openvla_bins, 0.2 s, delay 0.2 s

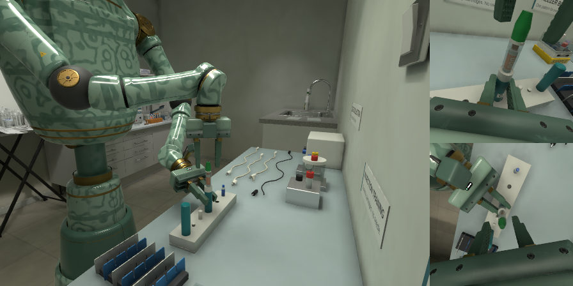R -19 53 611, -1 97 24, 99 -2 15, 40. L -17 152 634, 62 50 -60, -75 15 -65, 20. Base. Camera 365, 1 -97 -23

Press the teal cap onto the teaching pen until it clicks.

116 128 106 168 160 134 94 128 128 128 128 128 128 39 128 128 128
